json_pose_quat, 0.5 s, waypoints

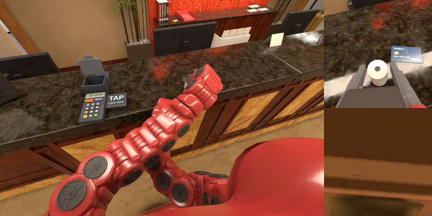R 526 -171 987, 0 0 -100, 0 -100 0, 80. L 658 -328 1241, 75 -16 -64, -21 -98 0, 47. Camera 158 -24 1700, 61 -19 -77, -29 -96 0
{"right": {"position": [0.526, -0.171, 0.987], "rotation": [0.000, -1.000, 0.000, 0.001], "gripper": 0.080}, "left": {"position": [0.658, -0.328, 1.241], "rotation": [0.043, 0.902, -0.096, 0.419], "gripper": 0.047}}

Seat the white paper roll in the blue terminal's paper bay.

{"left": {"position": [0.659, -0.328, 1.241], "rotation": [0.042, 0.902, -0.095, 0.419], "gripper": 0.041}}
